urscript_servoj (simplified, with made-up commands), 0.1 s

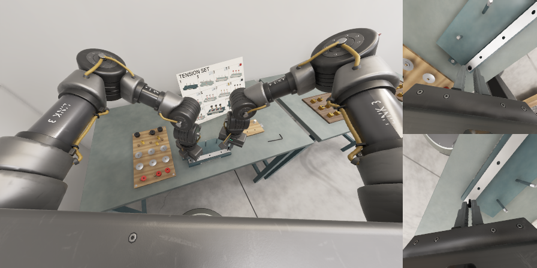R joints 100 10 -129 107 -53 -2 -153, 467 -125 58, 3 -1 -100, 40 92 0, 9. L joints 92 6 -115 113 -66 -7 158, 402 61 60, 0 0 -100, -61 -79 0, 18. Torso joints 805. Base. Camera 123 1 641, 59 2 -81, 3 -100 0
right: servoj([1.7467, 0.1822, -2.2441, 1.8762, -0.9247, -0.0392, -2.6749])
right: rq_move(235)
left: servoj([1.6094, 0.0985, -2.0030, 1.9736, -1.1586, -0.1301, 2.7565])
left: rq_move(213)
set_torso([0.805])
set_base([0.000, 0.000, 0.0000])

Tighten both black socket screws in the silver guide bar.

right: servoj([1.7388, 0.1379, -2.2598, 1.9076, -0.9549, -0.1353, -2.6044])
right: rq_move(255)
left: servoj([1.5791, 0.0957, -2.0182, 1.9516, -1.1491, -0.1551, 2.7377])
set_base([0.000, 0.000, -0.0003])
